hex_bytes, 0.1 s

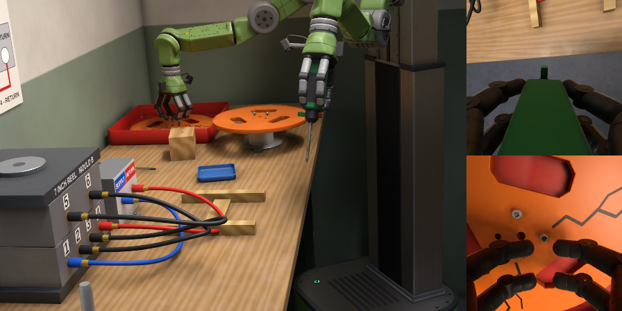R -236 578 2279, -3 100 -4, 76 0 -65, 17, tips 19 -17 131, 18 16 131, -18 16 131, -18 -16 131. L 147 366 1510, -19 91 -38, 27 42 87, 35, tips 18 25 146, 18 -26 146, -18 -25 146, -18 24 146. Base. Camera 617, -2 30 95, 100 7 0

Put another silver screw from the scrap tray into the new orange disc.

8037FA825800800800DD8800800800800800800800800800800800800800800800800800800D71800800800800800800800800800800800800800800800
